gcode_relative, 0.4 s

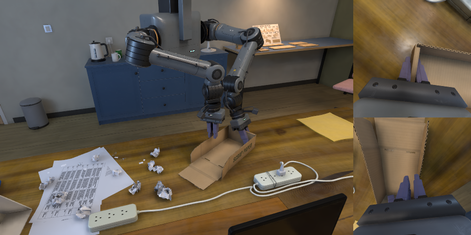R 480 -175 102, 4 2 -100, -92 -38 -5, 14. L 550 -7 28, 47 5 -88, 11 -99 0, 13. Base. Camera 1053 -816 624, -71 54 -45, 63 78 -4

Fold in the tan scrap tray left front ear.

T1 G91 G1 X22.9 Y-13.8 Z1.8 A0.9 B-2.1 C16.3 S14.1
T2 G91 G1 X0.0 Y0.0 Z0.0 A0.0 B0.0 C0.0 S0.0
